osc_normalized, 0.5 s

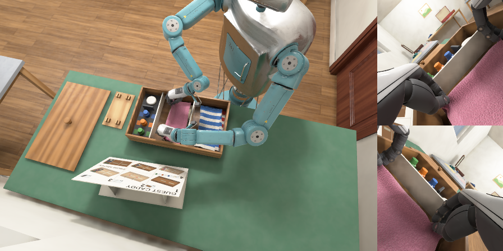R 496 -20 61, 21 -12 -97, 83 -50 24, 0, tips 14 44 122, 23 57 124, 4 55 124. L 617 120 61, 15 -19 -97, -61 75 -24, 0, tips 19 -44 122, 16 -58 125, 4 -52 123. Base. Camera 640 513 1063, -14 -35 -93, -88 48 -4

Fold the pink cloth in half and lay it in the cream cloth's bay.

[0.046, -0.036, -0.085, -0.011, -0.019, -0.001, 1.00, 0.000, 0.000, 0.000, 0.000, 0.000, 0.000, 0.000, 0.000, 0.000, 0.044, -0.040, -0.087, -0.015, -0.011, -0.002, 1.00, 0.000, 0.000, 0.000, 0.000, 0.000, 0.000, 0.000, 0.000, 0.000, 0.000, 0.000, 0.000]
